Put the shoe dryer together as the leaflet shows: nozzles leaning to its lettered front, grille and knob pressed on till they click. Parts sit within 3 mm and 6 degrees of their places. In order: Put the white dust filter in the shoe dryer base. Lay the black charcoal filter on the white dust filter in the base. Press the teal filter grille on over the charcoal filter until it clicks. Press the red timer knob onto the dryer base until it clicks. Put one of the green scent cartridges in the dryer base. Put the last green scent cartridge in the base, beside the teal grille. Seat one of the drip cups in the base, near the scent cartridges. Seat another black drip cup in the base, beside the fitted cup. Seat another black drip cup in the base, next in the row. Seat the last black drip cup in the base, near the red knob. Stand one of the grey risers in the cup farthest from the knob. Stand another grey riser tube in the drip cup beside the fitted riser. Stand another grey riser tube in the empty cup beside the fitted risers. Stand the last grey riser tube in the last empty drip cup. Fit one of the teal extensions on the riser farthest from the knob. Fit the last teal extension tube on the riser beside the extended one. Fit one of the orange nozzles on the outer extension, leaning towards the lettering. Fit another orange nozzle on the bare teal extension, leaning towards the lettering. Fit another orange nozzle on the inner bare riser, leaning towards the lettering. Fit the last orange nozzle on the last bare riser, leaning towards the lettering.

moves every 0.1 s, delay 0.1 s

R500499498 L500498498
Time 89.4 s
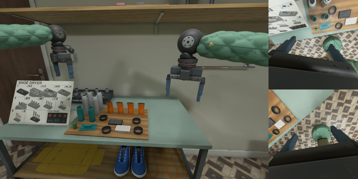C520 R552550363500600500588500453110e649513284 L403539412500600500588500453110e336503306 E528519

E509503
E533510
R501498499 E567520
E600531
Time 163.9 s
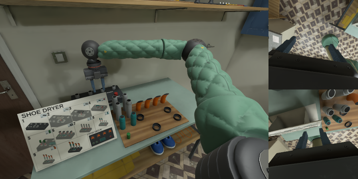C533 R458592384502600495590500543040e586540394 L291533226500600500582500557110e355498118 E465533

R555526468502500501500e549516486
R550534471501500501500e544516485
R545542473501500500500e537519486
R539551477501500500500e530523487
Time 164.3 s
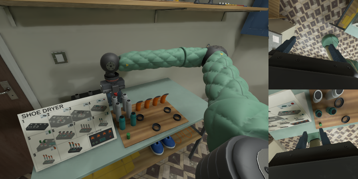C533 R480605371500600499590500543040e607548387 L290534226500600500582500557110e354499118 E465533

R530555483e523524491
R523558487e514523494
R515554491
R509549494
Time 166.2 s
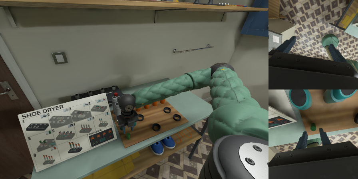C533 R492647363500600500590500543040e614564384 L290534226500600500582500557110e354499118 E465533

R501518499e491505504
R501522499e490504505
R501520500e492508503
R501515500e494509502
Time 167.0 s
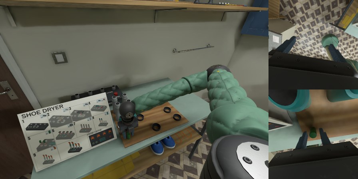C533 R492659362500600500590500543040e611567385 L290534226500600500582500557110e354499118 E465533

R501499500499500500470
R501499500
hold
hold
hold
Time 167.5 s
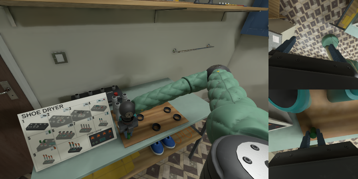C533 R492659362500600499590500543021e611567385 L290534226500600500582500557110e354499118 E465533

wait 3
R501495500
R501490500
R501480499
R501470499
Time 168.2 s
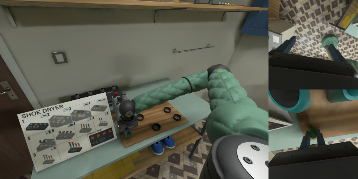C533 R492656362500600499590500543021e612566384 L290534226500600500582500557110e354499118 E465533

R501456501
R500446501e503480499
R497439503e499476501 Le497498505
R494436505e495476502
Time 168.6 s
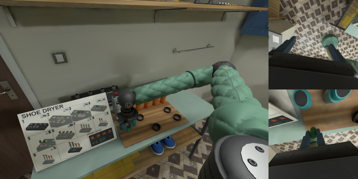C533 R492636363500600499590500543021e614558383 L290534226500600500582500557110e354499118 E465533

R489436509e490477505
R484439513e484478508 Le497499505
R478442517e476477510
R474448521
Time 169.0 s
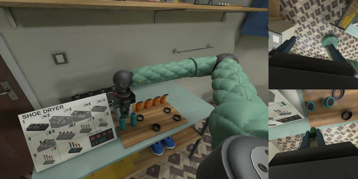C533 R486610368500600499590500543021e609548386 L290534226500600500582500557110e354499119 E465533

R467452527
R462461530
R457470533501500500500e453483516
R454478535e451484515
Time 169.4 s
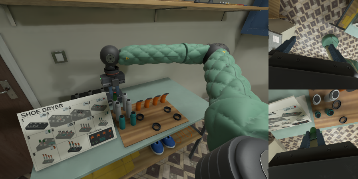C533 R470590380500600499590500543021e594539392 L290533226500600500582500557110e354498119 E465533

R453486536
R452493538
R451498538
R451503538e446499509
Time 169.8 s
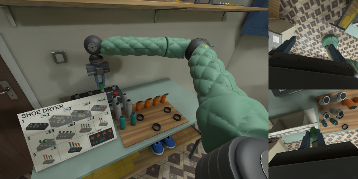C533 R450585396501600499590500543021e573537397 L291534226500600500582500557110e355498118 E465533

R452509538e445501507
R452514538e446505505
R453521537
R457527535
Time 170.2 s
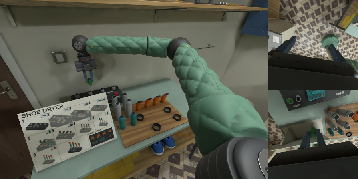C533 R428589412501600499590500543021e552538399 L291533226500600500582500557110e355498118 E465533

R461537532
R466545528
R473552522
R480556517e466528498
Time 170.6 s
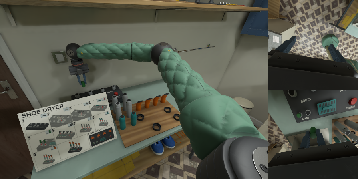C533 R412606425501600499590500543021e534547399 L291533226500600500582500557110e356498118 E465533

R488552511
R494548507
R499542503
R500532501
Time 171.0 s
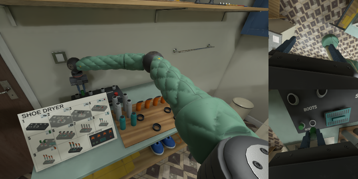C533 R406628430501600499590500543021e529557399 L291534226500600500582500557110e356499117 E465533

R501523500
R502515500
R502506500
hold
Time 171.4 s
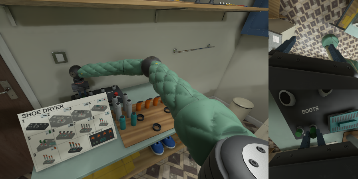C533 R406637430500600500590500543021e528561399 L291534226500600500582500557110e356499117 E465533

hold
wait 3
R502499499
hold
hold
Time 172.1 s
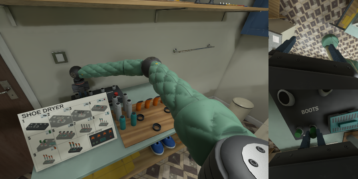C533 R406637430500600500590500543021e528561399 L291534226500600500582500557110e356499117 E465533

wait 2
R501500499
R501502499
R501502499
R501502500
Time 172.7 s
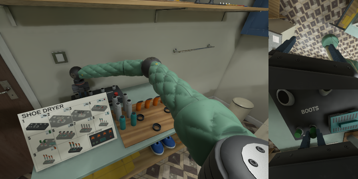C533 R406638430500600500590500543021e528561399 L291534226500600500582500557110e356499117 E465533

R501503500
R502504500
R502505499
R501504499
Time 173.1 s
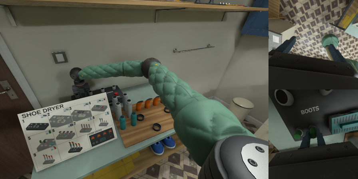C533 R406641430500600500590500543021e528562399 L291534226500600500582500557110e356499117 E465533

R501504500
R502504500
R502505500
R501504500
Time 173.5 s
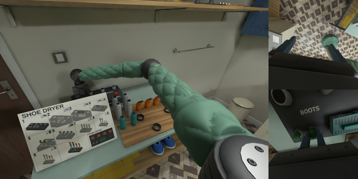C533 R406643430500600500590500543021e527563399 L291534226500600500582500557110e356499117 E465533

R501504500
R501505500
R501499500
hold
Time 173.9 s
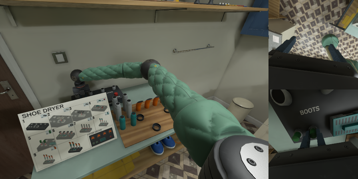C533 R406643430500600500590500543021e527564399 L291534226500600500582500557110e355499118 E465533

hold
hold
hold
hold
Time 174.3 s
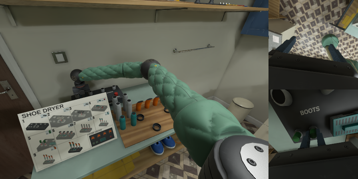C533 R406643430500600500590500543021e527564399 L291534226500600500582500557110e356498118 E465533

R502499499500500500513
hold
hold
hold
hold
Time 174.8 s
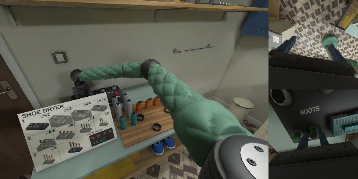C533 R406643430500600500590500543034e527564399 L291534226500600500582500557110e356499118 E465533

R501492500
R501482500
R504468499
R508455498
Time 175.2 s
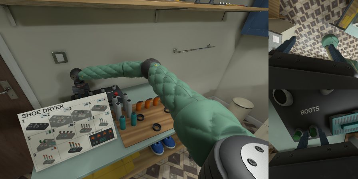C533 R406640430500600500590500543034e528562399 L291534226500600500582500557110e356499117 E465533

R517447496500501500500
R528445493500503500540
R540450491500504501540
R548456489501505501540e543478501
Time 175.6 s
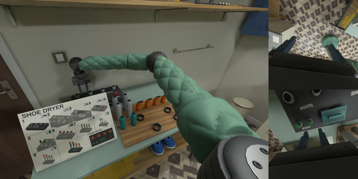C533 R415617427500600500592500540034e542550400 L291534226500600500582500557110e356499117 E465533

R553463488501507500539e545483500
R557466487501508500500e549488498
R560472486501509500500e553490495
R563478485501510500500e555492492
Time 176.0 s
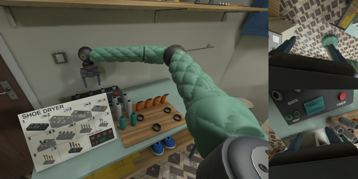C533 R437602422499600503595500531076e566544399 L291534226500600500582500557110e355499117 E465533

R563479485501511500500
R563481486501511500500
R565487486501511500500
R566492485501511500500
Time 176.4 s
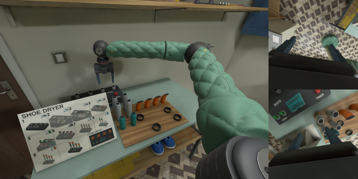C533 R463593416499600506599500515076e593542392 L291534226500600500582500557110e355499118 E465533

R565499485501511500500
R565507485501510499500e555508476
R561520486501509499500
R556532487501508500500
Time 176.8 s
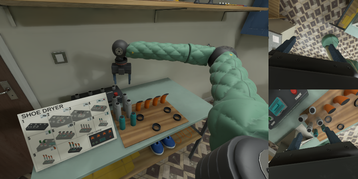C533 R490594409500600509600500500076e617546381 L290534226500600500582500557110e354499118 E465533

R547544489501506500500
R538552491500504499500
R528558493500502499500
R519560496500501500500e509514493
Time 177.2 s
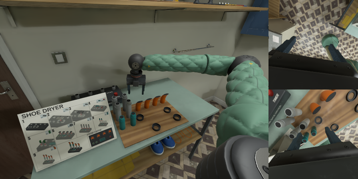C533 R506611405501600510600500492076e629553373 L290534226500600500582500557110e353499119 E465533

R512558497e503510498
R508553497e497510501
R504544498e494508505
R502536499e492507506
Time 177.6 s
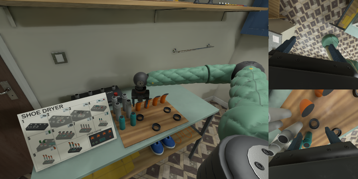C533 R512639403501600509600500491076e632559371 L290534226500600500582500557110e354499119 E465533

R501525500
R502518499
R501509499
hold
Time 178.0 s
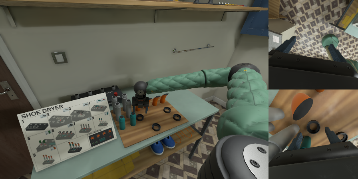C533 R513650403501600510600500491076e631561372 L290534226500600500582500557110e354499118 E465533

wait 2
R501499500
hold
R500500500
hold
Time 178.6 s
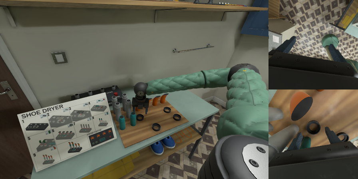C533 R512650404501600510600500491076e631561372 L290534226500600500582500557110e354499118 E465533

hold
R501500500
R502509500
R502518500
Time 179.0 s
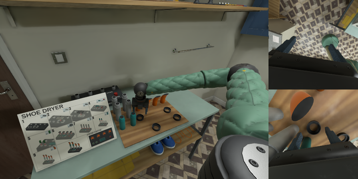C533 R512652404501600510600500491076e630561373 L290534226500600500582500557110e354499119 E465533

R501522501
R501521501
R501517500
R501511499
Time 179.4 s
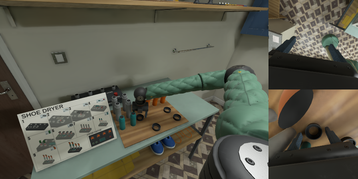C533 R512661404501600509600500491076e628564374 L290534226500600500582500557110e354499118 E465533

R501505499
hold
hold
R501499500500500500470
hold
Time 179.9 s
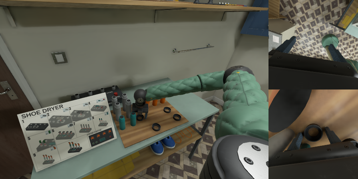C533 R512663404501600510600500491076e628564374 L290534226500600500582500557110e354499118 E465533

hold
hold
hold
hold
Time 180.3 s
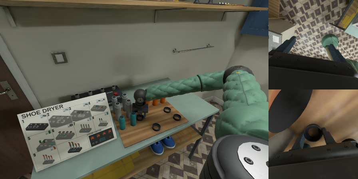C533 R512663404501600510600500491057e628564374 L290534226500600500582500557110e354499118 E465533

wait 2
R501495499
R501489499
R501478499
R501466500
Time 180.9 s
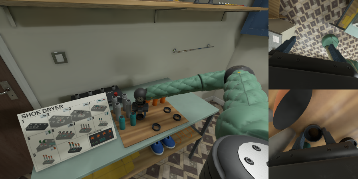C533 R513658404501600510600500491057e629563373 L290534226500600500582500557110e354499118 E465533

R501452500e505488497
R501443500500500500500e507485496
R498435500e503487498
R493435502e495487503
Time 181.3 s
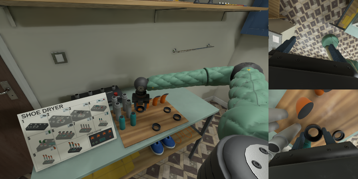C533 R512635404501599510600500491057e633558370 L290534226500600500582500557110e354499118 E465533

R481439506500499500500e484484512
R468446511500498500500
R454462515500496500500
R444477518500494500500
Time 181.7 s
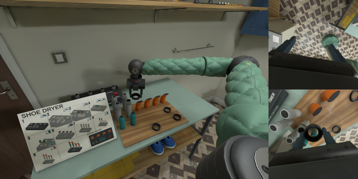C533 R499612409500600510600500495057e622551378 L290533227500600500582500557110e353498119 E465533

R440492520500493500500
R438500520500493500500e437493531
R438505520501492501500e434497528
R438506520501491501500e435500524
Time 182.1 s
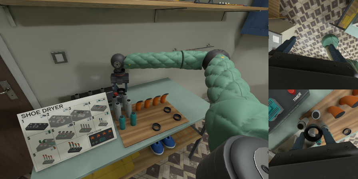C533 R476611416500600509600499504057e604549388 L290534226500600500582500557110e354499118 E465533

R439507520501491501500e436502520
R438508521501491501500e433502517
R439506521501491501500
R440507520501491501500
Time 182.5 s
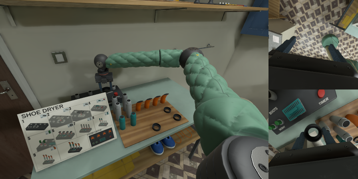C533 R446615427498600509598500519057e571548398 L291534226500600500582500557110e355499118 E465533

R440507520501491501500
R440508521501492500500
R440509521501492500500
R440510520501492501500e428509496
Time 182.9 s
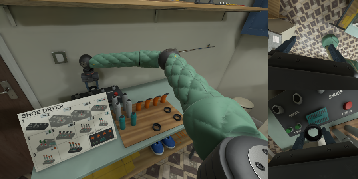C533 R419619436498600509595499531057e544551400 L291534226500600500582500557110e355499118 E465533

R441512520501493501500
R442514520501493501500
R449516518501494501500
R456518516501496501500
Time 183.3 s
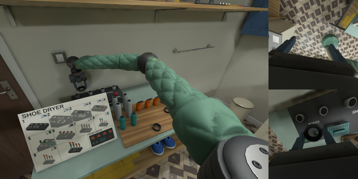C533 R394625444496600508591500541057e516556396 L291534226500600500582500557110e356499117 E465533

R469520512
R480521508501499501500
R492518505
R500512502
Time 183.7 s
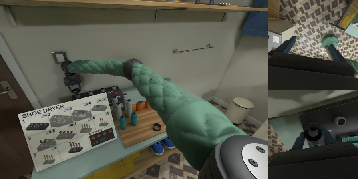C533 R384633448496600508591500542057e504561393 L292534226500600500582500557110e356499117 E465533

R502507501
R502502500
hold
hold
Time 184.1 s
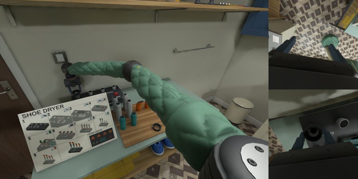C533 R384636448495600509591500542057e502563392 L292534226500600500582500557110e356499117 E465533

hold
hold
hold
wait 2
R503498499
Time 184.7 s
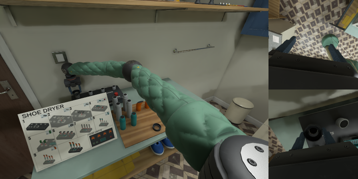C533 R384636448495600509591500542057e502563392 L292534226500600500582500557110e356499117 E465533

hold
hold
hold
R501502500
R500507501
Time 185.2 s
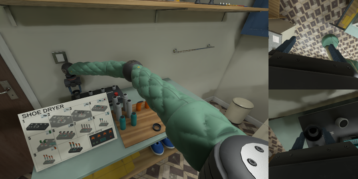C533 R384636448495600509591500542057e503563392 L292534226500600500582500557110e356499117 E465533

R500510500501500499500
R501509499
R501508499
R502509500
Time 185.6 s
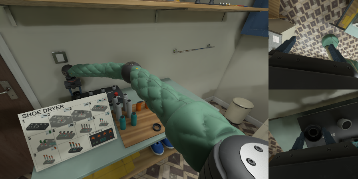C533 R384641448497599510591499542057e501566392 L291534226500600500582500557110e356499117 E465533

R502509500
R502509500
R501509499
R501507499
